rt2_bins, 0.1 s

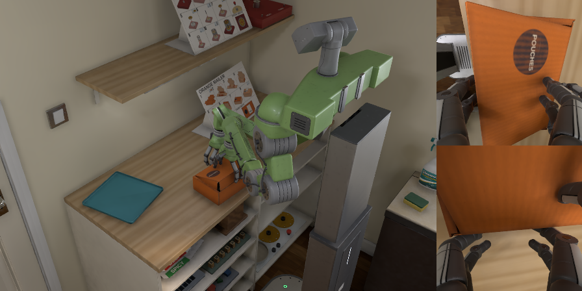R 562 -70 44, 1 14 -99, 6 99 14, 70, tips 19 -43 147, 18 43 147, -18 43 146, -18 -42 146. L 433 0 96, 8 0 -100, 99 -6 8, 111, tips 18 65 147, 18 -62 147, -18 -61 147, -18 64 146. Base. Camera -556 1209 1357, 53 -61 -58, -76 -65 0

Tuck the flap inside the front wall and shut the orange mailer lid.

0 128 128 128 128 128 128 114 128 128 128 128 128 128 128 128 128 128 128 128 127 128 127 128 132 128 13 128 128 128 128 129 128 128 128 128 128 128 128 128 128 128
